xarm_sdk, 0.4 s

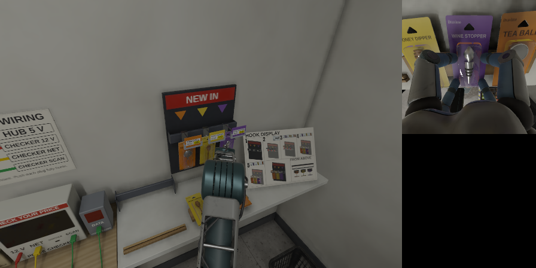R 585 79 39, 0 0 -100, -41 -91 0, 71, tips 0 -45 157, 46 0 157, 0 45 157, -46 0 157. Base. Camera 30 164 728, 87 1 -50, 1 -100 0
arm.set_servo_cartesian([585.1, 79.3, 38.9, -179.9, 0.0, -23.9])
arm.set_gripper_position(378)
arm.move_thumb(0.0, -45.1, 157.4)
arm.move_index(45.5, 0.0, 157.3)
arm.move_middle(0.0, 45.3, 157.2)
arm.move_ring(-45.5, 0.0, 157.3)
base.move(0.0, 0.0, 0.0)

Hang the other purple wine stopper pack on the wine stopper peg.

arm.set_servo_cartesian([583.8, 78.6, 49.8, -179.3, -0.4, -23.9])
arm.set_gripper_position(278)
arm.move_thumb(0.0, -23.4, 150.1)
arm.move_index(13.7, 0.0, 146.1)
arm.move_middle(0.0, 14.5, 146.0)
arm.move_ring(-13.8, 0.0, 146.1)
base.move(0.2, 0.0, 0.0)
